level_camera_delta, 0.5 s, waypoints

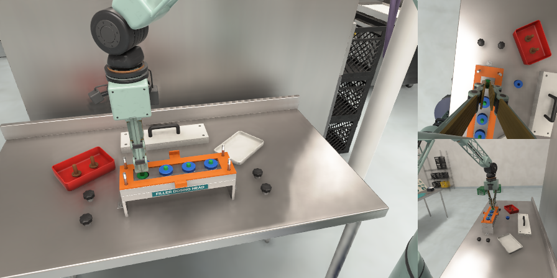R -171 511 627, 0 100 0, -22 0 98, 10. Base. Camera 1505, 1 57 82, 100 -1 0

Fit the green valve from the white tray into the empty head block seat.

R500516500500500500490 B500500500
